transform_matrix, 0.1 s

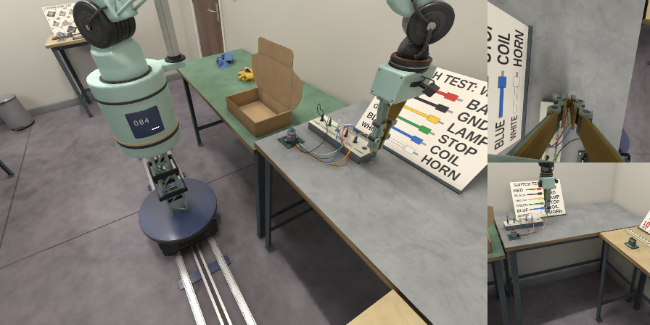R 724 617 124, -1 -3 -100, -2 -100 3, 8. Base. Camera 1082 -14 613, -68 31 -67, 47 88 -6
matrix: 1.000 -0.021 -0.006 0.724 -0.021 -0.999 -0.033 0.617 -0.005 0.033 -0.999 0.124; gripper: 0.008
base: 0.000 0.000 0.000

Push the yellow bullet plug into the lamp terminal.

matrix: 0.984 -0.008 -0.180 0.705 -0.011 -1.000 -0.015 0.637 -0.180 0.017 -0.983 0.121; gripper: 0.000
